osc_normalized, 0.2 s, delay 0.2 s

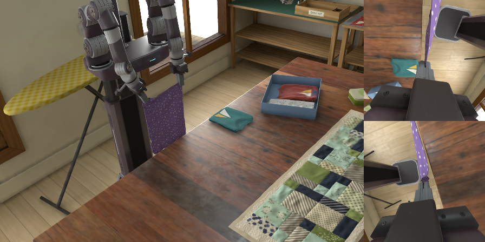R 329 -111 303, 1 38 -93, 100 0 1, 2. L 328 116 305, 1 4 -100, -100 0 -1, 2. Base. Camera 1706 -864 1214, -68 47 -56, 62 78 -9

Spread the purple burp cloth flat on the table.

[0.001, -0.002, -0.011, 0.000, 0.000, 0.000, 1.00, -0.001, 0.000, -0.012, 0.000, 0.000, 0.000, 0.98, 0.000, 0.000, 0.000]
